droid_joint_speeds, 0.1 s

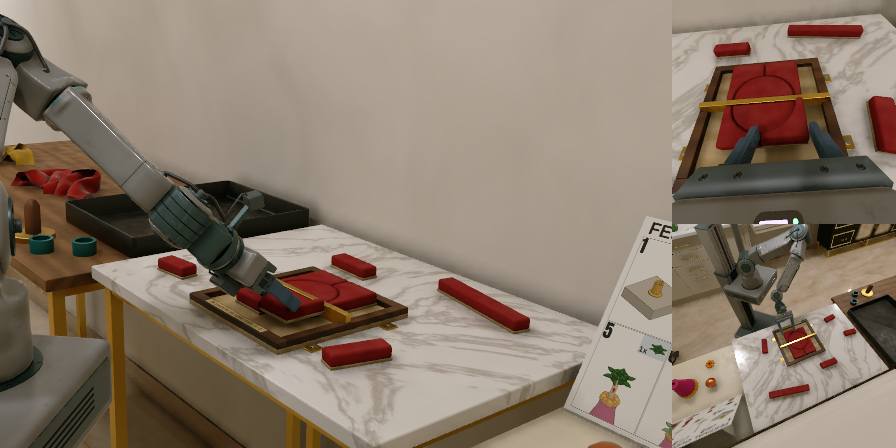R joints -25 63 -64 137 -27 -46 -105, 466 -285 52, 53 -53 -67, -71 -71 0, 71. Torso joints 504. Base. Camera -771 -482 515, 96 8 -27, 10 -99 4

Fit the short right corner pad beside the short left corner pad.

[0.01, 0.02, 0.01, -0.01, 0.01, -0.01, 0.00, 0.39, 0.000, 0.000, 0.000, 0.00]
